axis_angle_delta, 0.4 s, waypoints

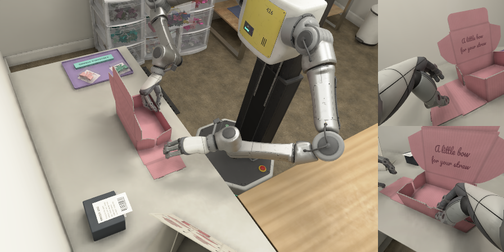R 563 -38 54, -10 48 -87, 100 6 -7, 0, tips 17 42 134, 25 55 135, 6 55 133, -11 54 131. L 610 209 71, 36 -45 -82, -89 8 -44, 50, tips 13 -18 134, 25 -84 136, 7 -84 135, -11 -84 131. Base. Camera 1047 842 1095, -41 -52 -75, -86 50 11

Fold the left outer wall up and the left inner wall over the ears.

right position: 0.3 0.0 0.9; rotation: -0.15 0.99 -0.01 4.0; thumb: 0.4 3.4 -1.8; index: -0.5 -2.1 -1.1; middle: 0.0 -0.8 -0.4; ring: 0.0 -0.4 -0.2
left position: -2.2 3.2 -0.3; rotation: -0.55 0.01 0.83 18.0; gripper: 5.5; thumb: -0.1 0.3 0.0; index: 0.0 -0.2 0.0; middle: 0.0 -0.2 0.0; ring: 0.0 -0.2 0.0
base: 0.0 0.0 0.0
